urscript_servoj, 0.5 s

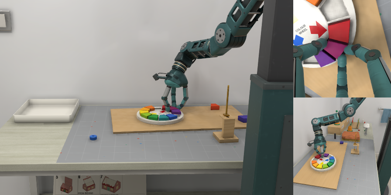R joints -26 31 46 39 -87 74, 449 255 41, 0 0 -100, 59 -80 0, 28, tips 0 -40 154, 11 7 153, -11 7 153. Torso joints 762. Base. Camera -1004 432 497, 96 -4 -28, -3 -100 1
servoj([-0.4484, 0.5470, 0.8051, 0.6874, -1.5205, 1.2846])
rq_move(207)
set_thumb([0.000, -0.040, 0.154])
set_index([0.011, 0.007, 0.153])
set_middle([-0.011, 0.007, 0.153])
set_torso([0.762])
set_base([0.000, 0.000, 0.0000])

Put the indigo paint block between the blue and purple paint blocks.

servoj([-0.4485, 0.5476, 0.8032, 0.6876, -1.5195, 1.2836])
rq_move(181)
set_thumb([0.000, -0.053, 0.153])
set_index([0.016, 0.010, 0.153])
set_middle([-0.015, 0.009, 0.153])
set_base([0.000, 0.000, -0.0001])
